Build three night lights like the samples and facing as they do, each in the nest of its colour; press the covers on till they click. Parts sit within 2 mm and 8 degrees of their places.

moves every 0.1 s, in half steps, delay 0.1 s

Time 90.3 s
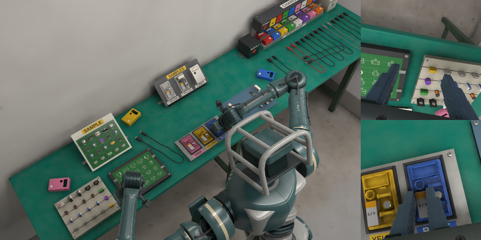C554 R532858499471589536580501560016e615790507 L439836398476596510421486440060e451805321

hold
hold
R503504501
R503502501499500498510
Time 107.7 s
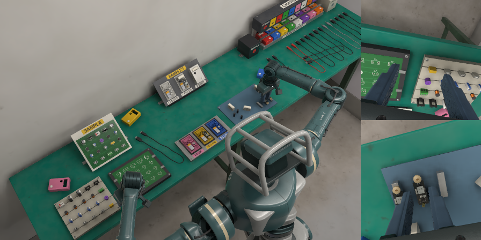C554 R598859542499600500419499441023e655801493 L439836398476596510421486440060e451806322

R500514500
R500512500
hold
hold
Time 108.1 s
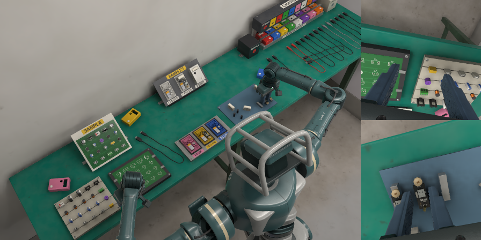C554 R598861542499600500419499441023e655802493 L439836398476596510421486440060e451806322

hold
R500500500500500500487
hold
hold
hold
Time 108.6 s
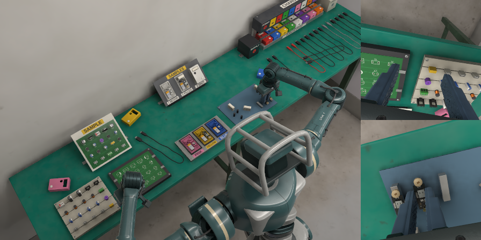C554 R598861542499600500419499441012e655802493 L439836398476596510421486440060e451806322

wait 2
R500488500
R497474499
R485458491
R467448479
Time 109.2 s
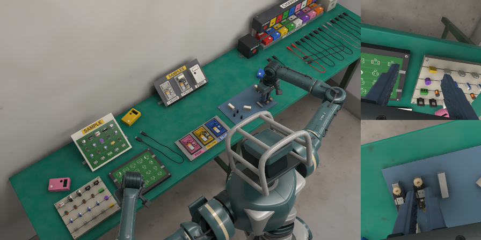C554 R597857542499600500419499441012e655801493 L439836398476596510421486440060e451806322

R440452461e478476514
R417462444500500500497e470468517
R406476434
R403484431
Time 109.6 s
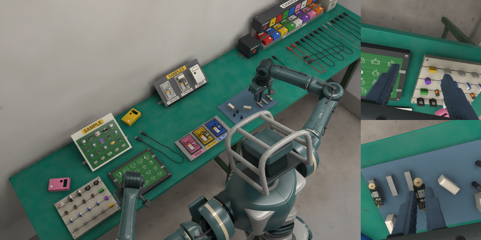C554 R582848531499600501419500441013e649795497 L439836398476596510421486440060e451805321

R401490432
R401494432
R401496432e424470526
R401498432
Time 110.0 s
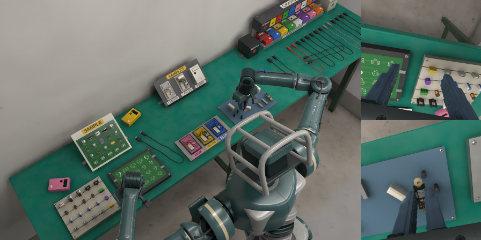C554 R559847515499600500419500441012e635790503 L439836398475596510421486440060e451805321

R402498434
R402500434
R401502432e400478510
R400504430e397478503
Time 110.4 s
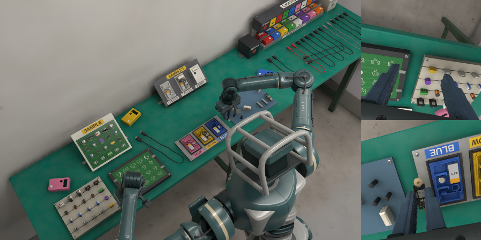C554 R541847502499600500419499441012e616786506 L439836398475596510421486440060e451805321

R402506434e396484497
R402510434e394492491
R407512436e398496485
R413518440
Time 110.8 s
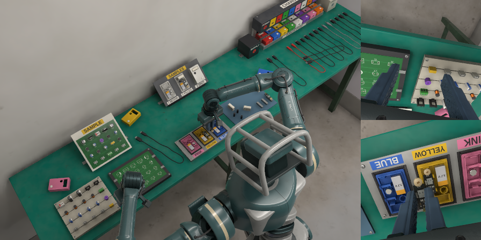C554 R521849488499600500419499441012e594783504 L439836398475596510421486440060e451805321

R423526448
R435530456
R459530472501498502500
R481526486
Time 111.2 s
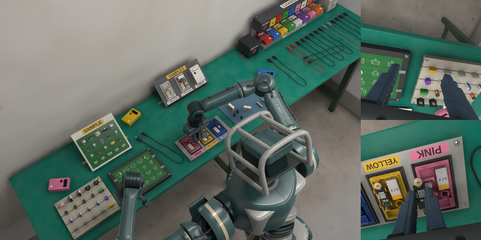C554 R507855479499600500420499441012e578786501 L439836398476596510421486440060e451805321

R494516496
hold
hold
hold
R501504502
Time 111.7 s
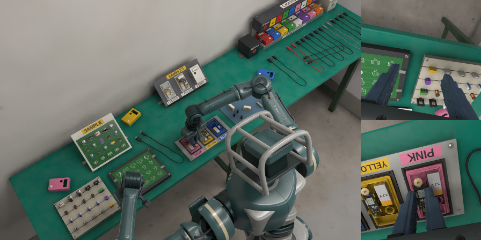C554 R506856478499600500420499441012e578787501 L439836398476596510421486440060e451805321

R501506502498498501500
R501508502
R501506502
R500504500
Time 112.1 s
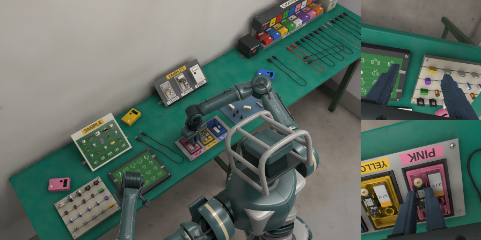C554 R507858479498600499420498440012e578788501 L439836398476596510421486440060e451805321

R500502500
hold
hold
R500500500499500498506
hold
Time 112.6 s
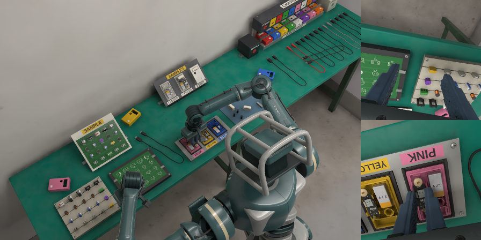C554 R507858479499600499420498440018e578789501 L439836398476596510421486440060e451805321

hold
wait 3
R500488500
R503474503501500502505e510478498
R523462518501502502500
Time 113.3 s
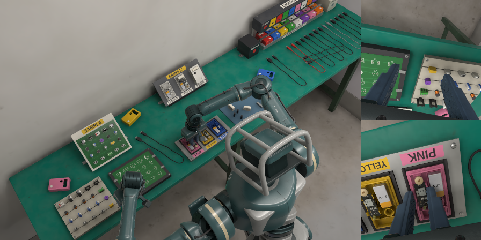C554 R507856479499600499420498440022e578787501 L439836398476596510421486440060e451805321

R547460534
R573468553
R591476565
R601484572499502498500e613498519
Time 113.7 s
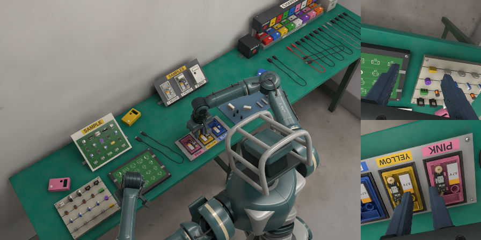C554 R518849487498600499420498441023e594784505 L439836398476596510421486440060e451805321

R603488573499504498500e611502511
R603492573e608508503
R602496574e606516498
R602498574502502499500e601518491
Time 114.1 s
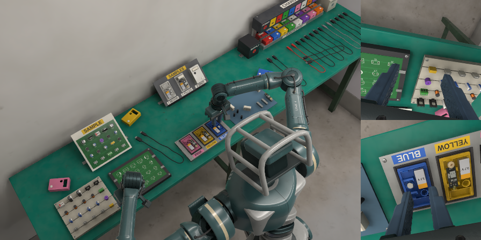C554 R539847502498600499419498442023e617786506 L439836398476596510421486440060e451805321

R603500573e594522486
R603500571499502498500e590524481
R602502574499502498500e584526477
R602502574502502499500e574524475
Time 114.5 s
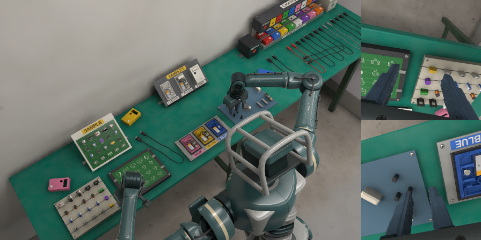C554 R563847520498600499418498443023e637791502 L439836398476596510421486440060e451805321

R601504572502502499500e567526473
R601508572500504500500e556522474
R601512572
R595512570502502499500
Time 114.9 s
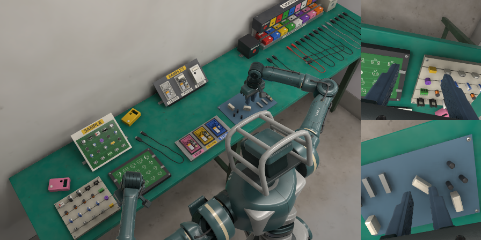C554 R582848533498600499417498445023e650796497 L439836398476596510421486440060e451805321

R589518564
R579526557501502497500
R567532549
R545532533
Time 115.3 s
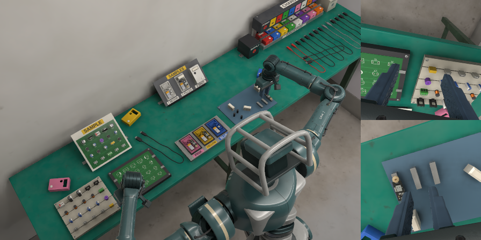C554 R601853547499600500416499446023e654800494 L439836398476596510421486440060e451805321

R522526516
R509516505
hold
hold
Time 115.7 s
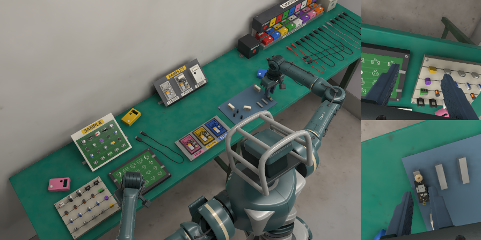C554 R604857549499600500416499446023e655801494 L439836398476596510421486440060e451805321

hold
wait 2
R497498499
hold
hold
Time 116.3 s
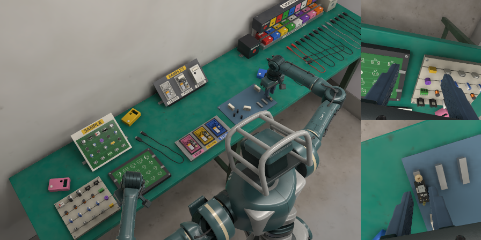C554 R604857549499600500416500446023e655801494 L439836398476596510421486440060e451805321

hold
R501510502500502500500
R501518502
R502522499
R502518499
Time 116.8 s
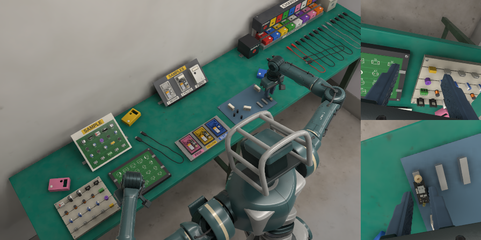C554 R604860549499600500416500446023e655801494 L439836398476596510421486440060e451805321

R500512500
hold
hold
hold
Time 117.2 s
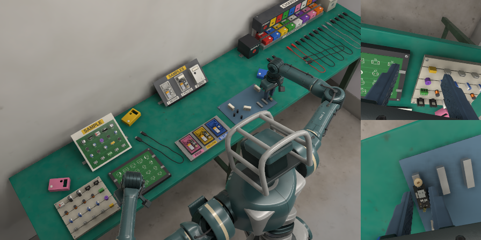C554 R604861549499600500416500446023e655802494 L439836398476596510421486440060e451805321

R500500500500500500487
hold
hold
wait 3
R500488500
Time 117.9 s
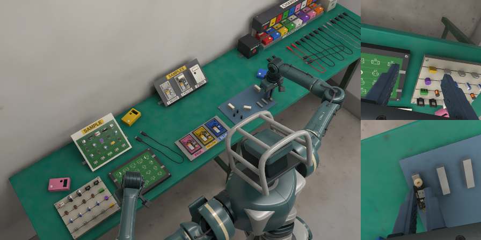C554 R604861549499600500416500446012e655802494 L439836398476596510421486440060e451805321

R500476500
R494462496
R484454487
R457458471e493482503
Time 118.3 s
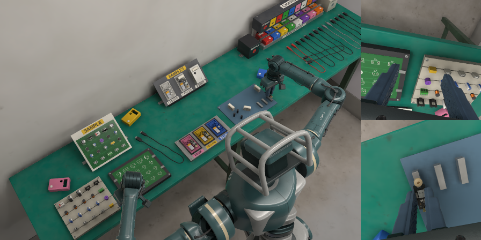C554 R603854548499600500416500447012e655801494 L439836398476596510421486440060e451805321

R432468453500498500500e484480509
R416480441500496500500e476482515
R409488435e470480517
R405492432498496501500
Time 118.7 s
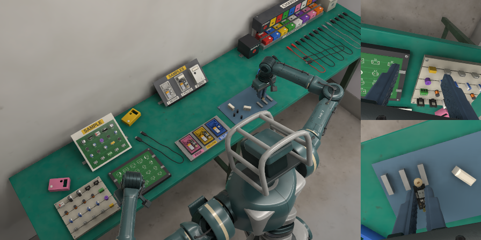C554 R584849535499600501417500445012e650797496 L439836398476596510421486440060e451805321

R403494433
R405498432498496501500
R405502432500496500500
R405504432e432476525
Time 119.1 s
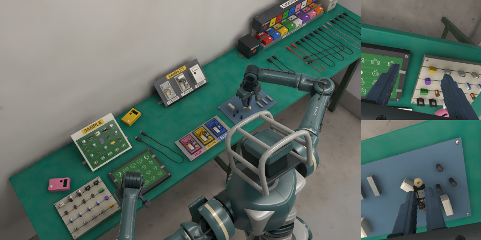C554 R567849523500600500418500443012e639793502 L439836398476596510421486440060e451805321

R403504433501496502500e423474523
R407508436e419478520
R412514438498496501500
R424520446
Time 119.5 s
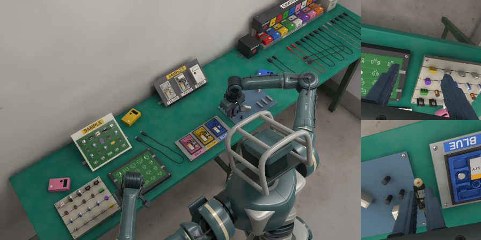C554 R545851507499600500420499440012e622788506 L439836398475596510421486440060e451805321

R437524455
R459526472
R480522485501498502500
R493514494
